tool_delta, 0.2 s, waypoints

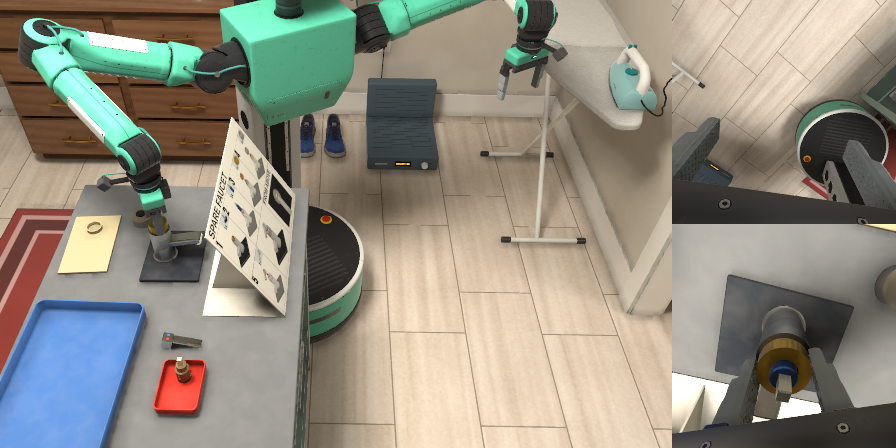R -416 1063 1073, 0 100 0, -41 0 91, 43. L 499 921 1451, 0 100 0, -87 0 -50, 110. Base. Camera 1187, 1 70 71, 100 -1 0

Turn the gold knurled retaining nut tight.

R500500500500500601490 L501500500 B500500500
